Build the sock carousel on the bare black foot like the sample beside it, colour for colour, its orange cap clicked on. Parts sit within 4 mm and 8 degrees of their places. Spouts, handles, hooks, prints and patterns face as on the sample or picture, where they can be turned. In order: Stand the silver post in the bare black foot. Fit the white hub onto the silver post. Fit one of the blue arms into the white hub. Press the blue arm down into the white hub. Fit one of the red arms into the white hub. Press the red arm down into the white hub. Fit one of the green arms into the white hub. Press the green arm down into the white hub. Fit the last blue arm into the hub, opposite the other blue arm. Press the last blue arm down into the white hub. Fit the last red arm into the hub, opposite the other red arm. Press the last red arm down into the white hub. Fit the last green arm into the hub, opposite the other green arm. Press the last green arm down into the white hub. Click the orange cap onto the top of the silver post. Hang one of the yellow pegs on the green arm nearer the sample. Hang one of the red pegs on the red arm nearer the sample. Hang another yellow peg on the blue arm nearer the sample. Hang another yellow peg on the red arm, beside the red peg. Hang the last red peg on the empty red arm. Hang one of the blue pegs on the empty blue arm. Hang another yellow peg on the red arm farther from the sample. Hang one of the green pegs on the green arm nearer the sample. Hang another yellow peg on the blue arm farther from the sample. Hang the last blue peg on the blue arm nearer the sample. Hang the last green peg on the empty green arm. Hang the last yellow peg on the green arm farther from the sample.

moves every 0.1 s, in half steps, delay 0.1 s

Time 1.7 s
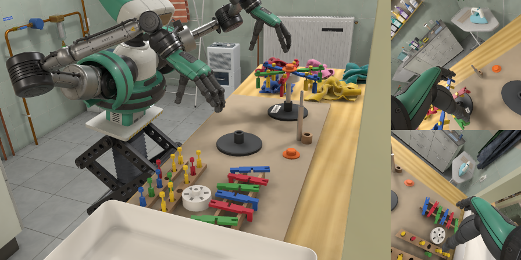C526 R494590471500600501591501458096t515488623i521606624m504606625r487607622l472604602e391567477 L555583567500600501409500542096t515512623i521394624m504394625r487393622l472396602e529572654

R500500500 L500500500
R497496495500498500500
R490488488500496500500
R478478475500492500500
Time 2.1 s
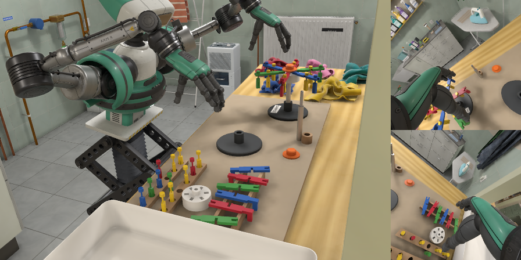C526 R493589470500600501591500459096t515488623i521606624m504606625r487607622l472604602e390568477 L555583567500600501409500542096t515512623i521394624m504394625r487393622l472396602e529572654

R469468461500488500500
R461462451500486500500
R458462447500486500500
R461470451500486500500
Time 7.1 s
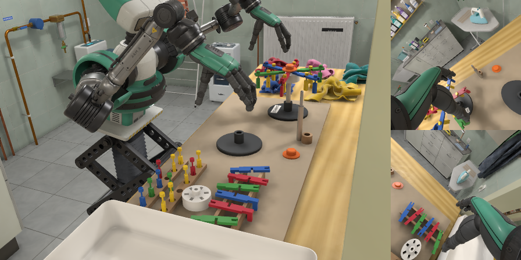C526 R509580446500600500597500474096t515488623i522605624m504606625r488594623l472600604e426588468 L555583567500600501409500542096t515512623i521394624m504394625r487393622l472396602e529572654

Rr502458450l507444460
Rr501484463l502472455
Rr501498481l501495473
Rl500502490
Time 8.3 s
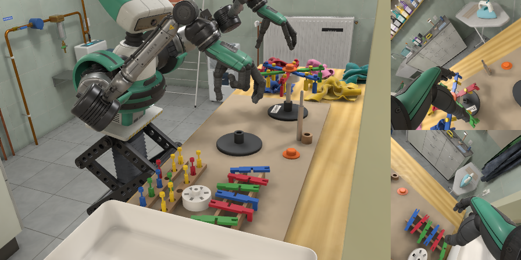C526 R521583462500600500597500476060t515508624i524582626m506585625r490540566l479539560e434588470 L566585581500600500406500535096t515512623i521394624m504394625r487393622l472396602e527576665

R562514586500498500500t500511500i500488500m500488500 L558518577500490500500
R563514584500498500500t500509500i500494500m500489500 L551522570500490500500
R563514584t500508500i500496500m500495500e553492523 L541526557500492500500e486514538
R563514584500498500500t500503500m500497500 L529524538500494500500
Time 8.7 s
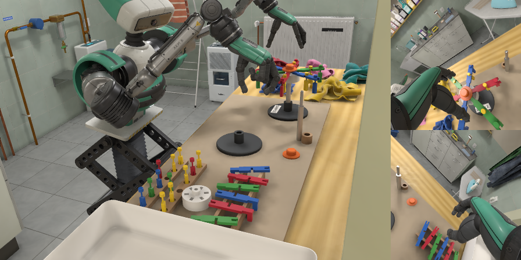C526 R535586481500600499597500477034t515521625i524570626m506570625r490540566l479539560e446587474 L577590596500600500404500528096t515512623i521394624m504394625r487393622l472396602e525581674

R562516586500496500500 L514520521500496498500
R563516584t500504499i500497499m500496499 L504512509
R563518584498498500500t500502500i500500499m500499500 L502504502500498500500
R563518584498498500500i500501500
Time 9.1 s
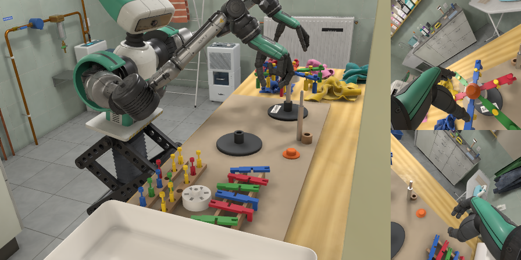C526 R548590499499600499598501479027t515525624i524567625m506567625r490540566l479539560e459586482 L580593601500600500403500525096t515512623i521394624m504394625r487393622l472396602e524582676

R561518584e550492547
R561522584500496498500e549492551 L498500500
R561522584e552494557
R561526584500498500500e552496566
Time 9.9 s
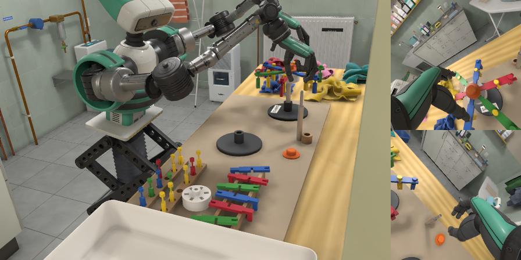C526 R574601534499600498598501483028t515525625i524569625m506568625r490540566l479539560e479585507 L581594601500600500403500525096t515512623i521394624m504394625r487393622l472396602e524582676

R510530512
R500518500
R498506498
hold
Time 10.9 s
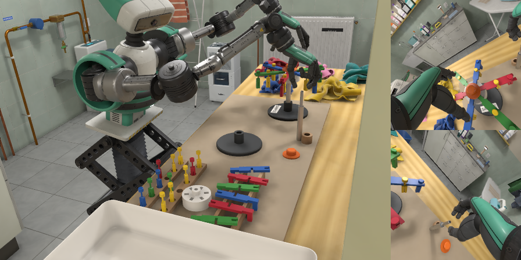C526 R576607537500600498599500483028t515525625i524569625m506568625r490540566l479539560e480588507 L580593601500600500403500525096t515512623i521394624m504394625r487393622l472396602e524582676

R501540504
R500548502
R498552500
R498550500
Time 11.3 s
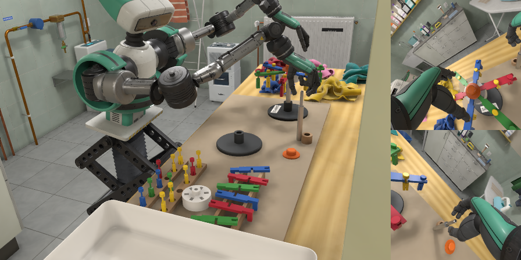C526 R577616538500600501598500483028t515525625i524569625m506568625r490540566l479539560e479594505 L580594601500600500403500525096t515512623i521394624m504394625r487393622l472396602e524582676

R500542500
R500530500
R500520500e497504495
R500516500
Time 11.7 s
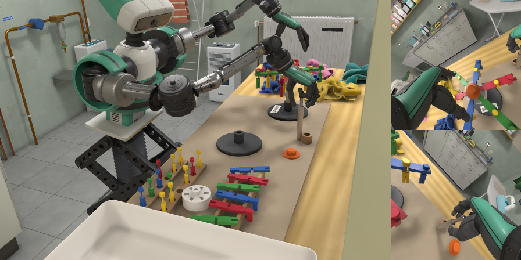C526 R577624538500600501598500483028t515525625i524569625m506568625r490540566l479539560e478598504 L580593601500600500403500525096t515512623i521394624m504394625r487393622l472396602e524582676

R498508500
R498504500
hold
hold
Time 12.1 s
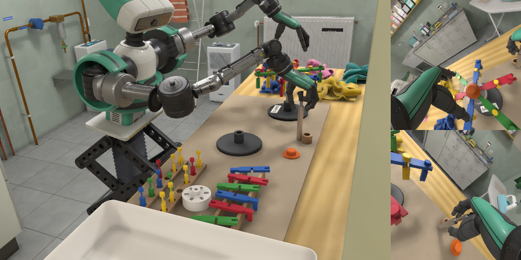C526 R577626538500600501598500483028t515525625i524569625m506568625r490540566l479539560e478598504 L580593601500600500403500525096t515512623i521394624m504394625r487393622l472396602e524582676

Rt500503500i500497500m500497500
Rt500505500i500495500m500495500
Rt500505500i500495500m500495500
Rt500505500i500495500m500495500
Rt500505500i500495500m500495500
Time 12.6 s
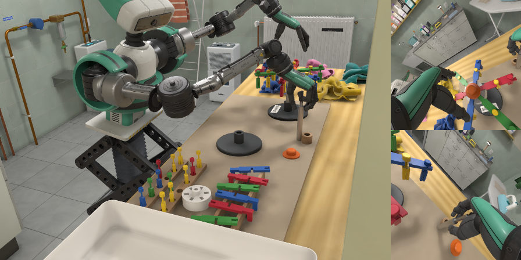C526 R576626538500600501598500483018t515530625i524564625m506563625r490540566l479539560e478598504 L580593601500600500403500525096t515512623i521394624m504394625r487393622l472396602e524582676

Rt500505500i500495500m500495500
Rt500505500i500494500m500497500
Rt499500500i500494500m500500499
Rt500506498i499498499m500497498
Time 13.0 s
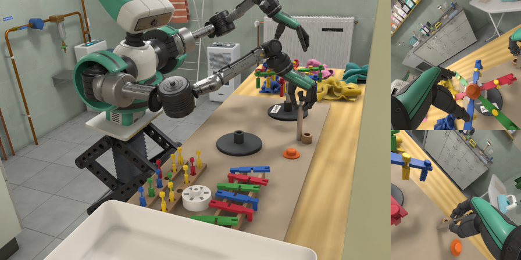C526 R576626538500600501598500483011t515533625i524558626m506560626r490540566l479539560e478598504 L580593601500600500403500525096t515512623i521394624m504394625r487393622l472396602e524582676

Rt501512496i499497498m500494497r500501498l500500498
Rt502513496r500500497
Ri499496498r500500497l501500497
Ri499495498m500494498r500500497
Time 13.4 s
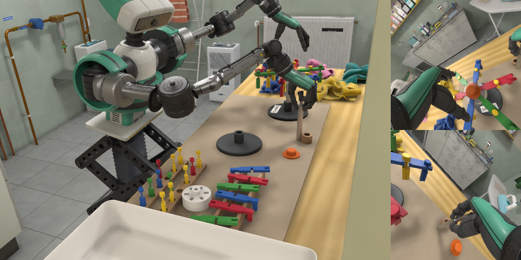C526 R577626538500600501598500483009t515534624i524558625m506560625r490540564l479540558e478598504 L580594601500600500403500525096t515512623i521394624m504394625r487393622l472396602e524582676

Rr500500497l501501498
Rr500500497l500500498
R500496500r500500497l500500498
R500484500t501512496m499493497l500500498
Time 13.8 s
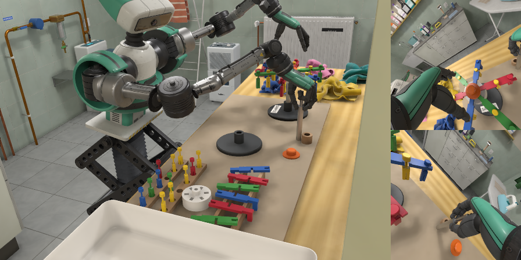C526 R576626538500600501598500483009t516534624i524558625m506559625r490540560l479540555e478598504 L580593601500600500403500525096t515512623i521394624m504394625r487393622l472396602e524582676

R500468500i498494498r500501497l500501498
R498456500l500501498
R498452502t501513496l500501498
R498452502t501514496i499493498m500492497r500501499
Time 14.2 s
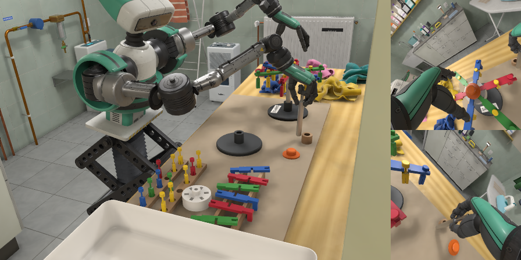C526 R576619538500600501598500483009t516535624i524558625m506559625r490541557l478541552e479594505 L580593601500600500403500525096t515512623i521394624m504394625r487393622l472396602e524582676

R492454500t501514495l500501499
R468456498r500502499
R440460496
R413466495e459496439
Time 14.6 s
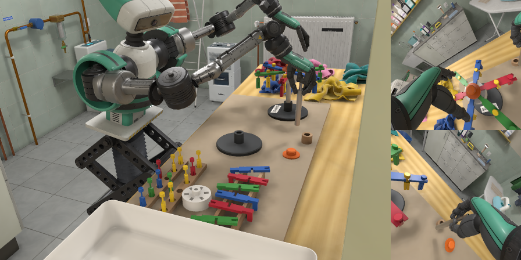C526 R572610538500600501598500483009t516535624i524558625m506559625r490542556l478542551e476591501 L581594601500600500403500525096t515512623i521394624m504394625r487393622l472396602e524582676

R397474494
R391482494
R391492496
R389498496
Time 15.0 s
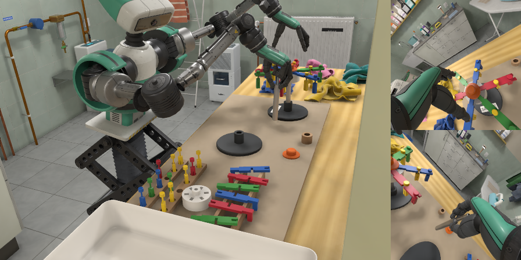C526 R550605536501600501598499483009t516535624i524558625m506559625r490543556l478542551e466593487 L580593601500600500403500525096t515512623i521394624m504394625r487393622l472396602e524582676

R391504494e443508450
R405514495500498502500
R425524497
R456528497
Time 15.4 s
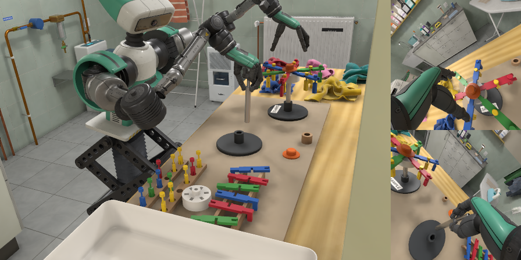C526 R529607535501600500599499483009t516535624i524558625m506559626r490543556l478542551e454596478 L580593601500600500403500525096t515512623i521394624m504394625r487393622l472396602e524582676

R482528498
R496520501
R500506500500500502500
hold
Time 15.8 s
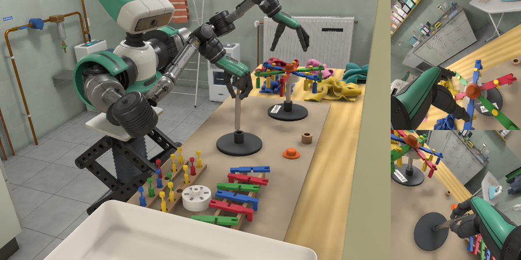C526 R525612535500600501599500483009t516535624i524558625m506559626r490543556l478542551e452598477 L580594601500600500403500525096t515512623i521394624m504394625r487393622l472396602e524582676

hold
hold
hold
hold
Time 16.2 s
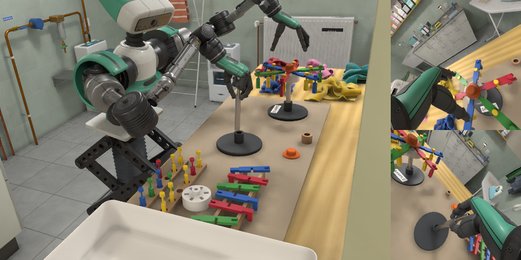C526 R525612535500600500599500483009t516535624i524558625m506559626r490543556l478542551e452598477 L580593601500600500403500525096t515512623i521394624m504394625r487393622l472396602e524582676

R498506502497502495500
R497512504494500491500
R497516504
R500516502498500498500
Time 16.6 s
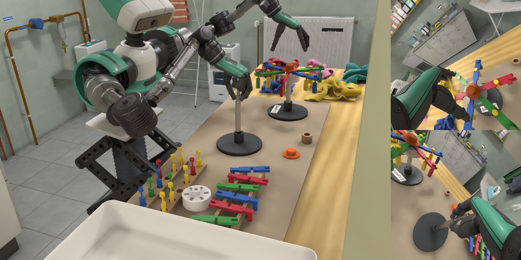C526 R525614535504600498599496483009t516535624i524558625m506559626r490543556l478542551e451599477 L580593601500600500403500525096t515512623i521394624m504394625r487393622l472396602e524582676

R500522502
R500526500
R500528500
R498528500
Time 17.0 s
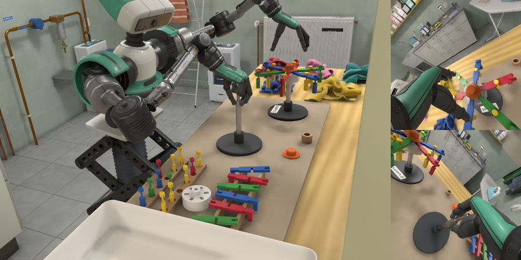C526 R525619536504600498598495483009t516535624i524558625m506559626r490543556l478542551e450602476 L580594601500600500403500525096t515512623i521394624m504394625r487393622l472396602e524582676

R498524500
R500516500
R500506500
hold
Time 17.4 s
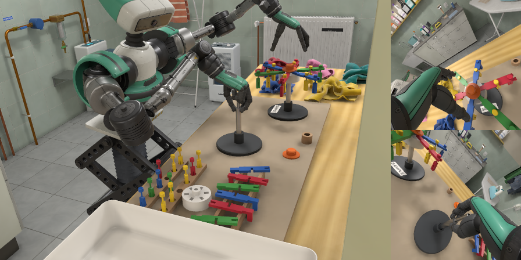C526 R525623536504600498598495483009t516535624i524558625m506559626r490543556l478542551e449603476 L580593601500600500403500525096t515512623i521394624m504394625r487393622l472396602e524582676

hold
R500502500
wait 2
Rt500507498i499496498m500496498
Rt500500501i500499500m500499500
Rt500499500i500501500m500501500
Rt500499499i500502500m500502500
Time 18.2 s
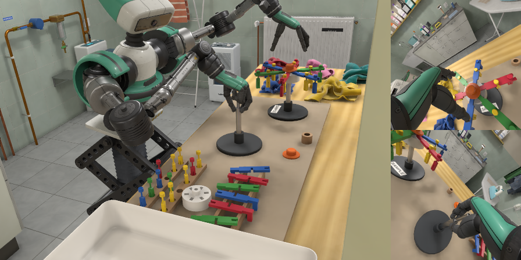C526 R525623536504600498598495483011t516533625i524559626m506559626r490543556l478542551e449603476 L580593601500600500403500525096t515512623i521394624m504394625r487393622l472396602e524582676

Rt500499499i500503500m500503500
Rt500498500i500503500m500503500
Rt500492500i500509500m500508500r500500503l501498502
Rt500491500i500509500m500509500r500499504l500499503
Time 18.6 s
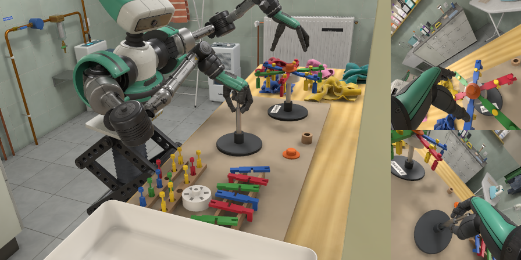C526 R525624536504600498598495483016t515531624i524562625m506563626r490543556l478542551e449604476 L580593601500600500403500525096t515512623i521394624m504394625r487393622l472396602e524582676

Rm500506500r500498507l501498506
Rl500499504
Rr499501503
Rr500500502l500500502
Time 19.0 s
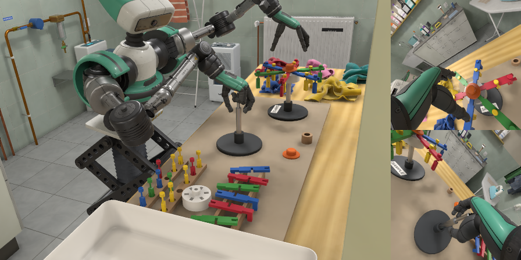C526 R525624536504600498598495483032t515523624i524570625m506571626r490541563l478540557e449604476 L580593601500600500403500525096t515512623i521394624m504394625r487393622l472396602e524582676

R500490500r500500502
R500474500r500499502
R500456500l501500501
R500442502r500499501e511468504
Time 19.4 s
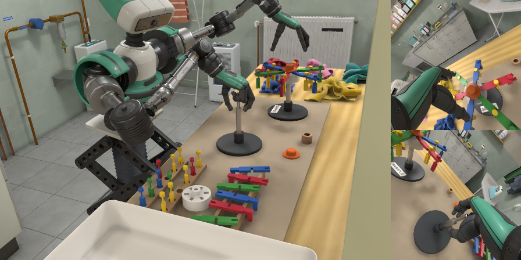C526 R525620535504600498598495483032t515523624i524570625m506571626r490541565l478540558e451601476 L580593601500600500403500525096t515512623i521394624m504394625r487393622l472396602e524582676

R500436502
R500434500l500500501
R495444493
R488458477
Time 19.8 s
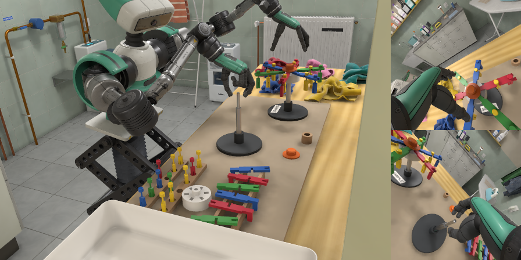C526 R525606536504600498598495483032t515523624i524570625m506571626r490540566l479539559e453595478 L580593601500600500403500525096t515512623i521394624m504394625r487393622l472396602e524582676

R479478455
R467498430500500502500
R458514414502500502500
R455522407
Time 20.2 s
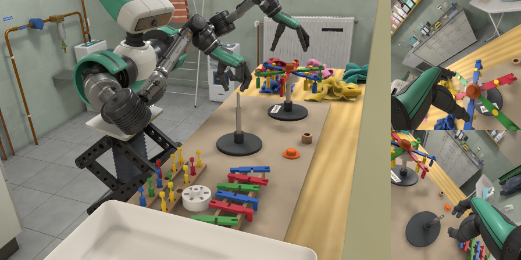C526 R520603524504600497598496483032t515523624i524570625m506571626r490540566l479539560e441597471 L580594601500600500403500525096t515512623i521394624m504394625r487393622l472396602e524582676

R455526407e392512470
R457530410502500502500e390504480
R457534410
R457536410
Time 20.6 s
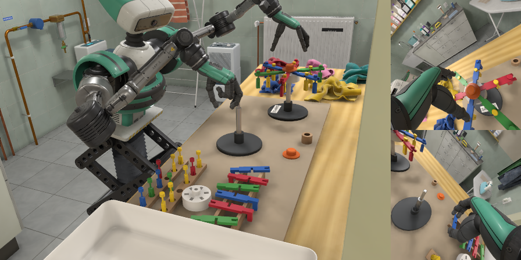C526 R510609504503600499599497483032t515523624i524570625m506571626r490540566l479539560e416598467 L580593601500600500403500525096t515512623i521394624m504394625r487393622l472396602e523582676

R457540410500500502500
R459542412
R459544412502500502500
R458544414
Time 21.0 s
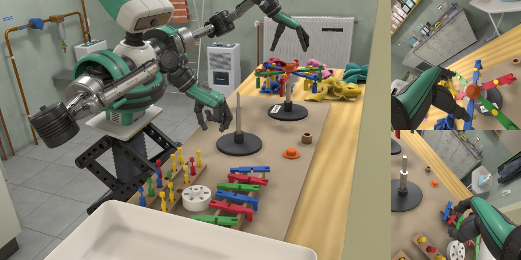C526 R501619485502600499599498483032t515523624i524570625m506571626r490540566l479539560e395596469 L580594601500600500403500525096t515512623i521394624m504394625r487393622l472396602e523582676

R460548414
R460552416
R464556425500500502500
R470558437
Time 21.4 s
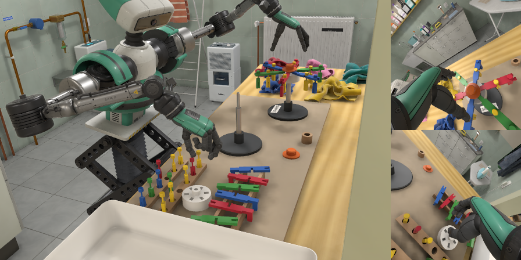C526 R492629466501600500599499483032t515523624i524570625m506571626r490540566l479539560e383590474 L580593601500600500403500525096t515512623i521394624m504394625r487393622l472396602e523582676

R480554455
R490542478
R497526495
hold
